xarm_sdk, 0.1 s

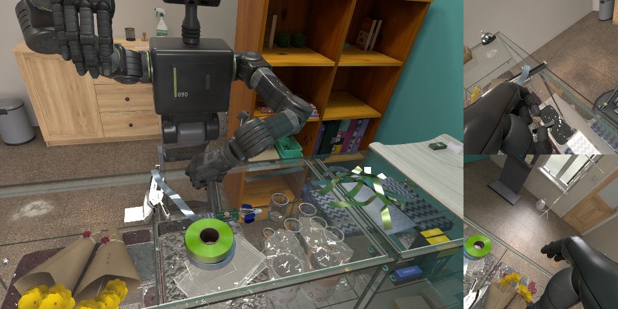R 544 -222 365, 0 0 -100, 100 0 0, 96, tips 15 -12 123, 21 106 124, 4 106 125, -13 107 122, -28 104 102. L 469 -32 13, -25 6 -97, 26 97 -1, 7, tips 17 -31 106, 18 -63 108, 6 -44 74, -10 -40 66, -22 -39 60. Camera 1051 -158 504, -79 26 -56, 26 96 8
right.set_servo_cartesian([543.6, -222.2, 364.9, 179.9, -0.3, 89.9])
right.set_gripper_position(850)
right.move_thumb(14.9, -12.0, 123.1)
right.move_index(21.1, 105.6, 124.2)
right.move_middle(3.9, 106.3, 125.3)
right.move_ring(-12.6, 106.7, 121.6)
right.move_little(-28.2, 104.3, 102.2)
left.set_servo_cartesian([469.3, -31.7, 13.1, -179.7, -14.9, 164.8])
left.set_gripper_position(65)
left.move_thumb(17.2, -31.0, 106.4)
left.move_index(18.0, -63.2, 107.6)
left.move_middle(6.3, -43.6, 74.3)
left.move_ring(-10.0, -40.3, 66.1)
left.move_little(-21.6, -39.3, 59.6)

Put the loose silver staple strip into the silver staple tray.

right.set_servo_cartesian([543.7, -222.0, 364.9, 179.9, -0.2, 89.9])
left.set_servo_cartesian([469.6, -30.7, 9.0, -180.1, -14.8, 164.6])
left.set_gripper_position(63)
left.move_thumb(17.2, -31.0, 105.8)
left.move_index(17.0, -63.1, 108.1)
left.move_middle(6.3, -43.6, 74.5)
left.move_ring(-10.0, -39.8, 65.7)
left.move_little(-21.1, -40.0, 58.9)
